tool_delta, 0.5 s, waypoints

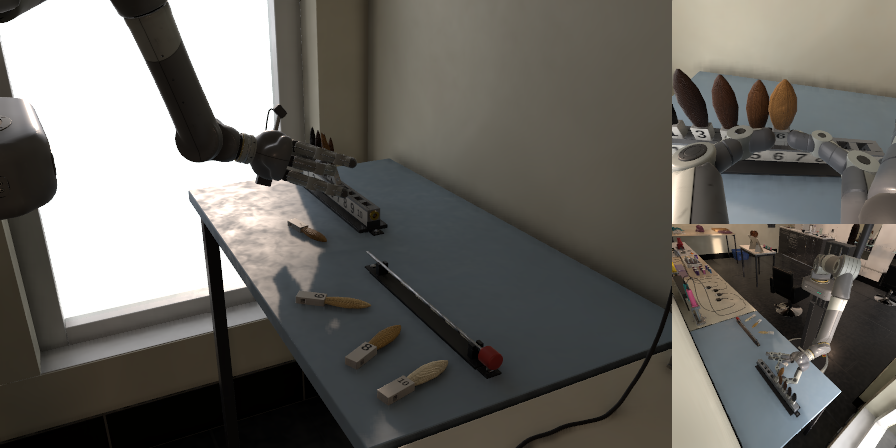R -20 417 1258, 89 33 31, 36 -12 -92, 12, tips 0 -22 158, 30 126 156, 0 14 160, -30 126 155. Camera 500, -1 40 92, 100 2 0

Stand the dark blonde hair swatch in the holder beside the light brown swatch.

R496503511508472508488t500510494i500500501m500484491r500500500
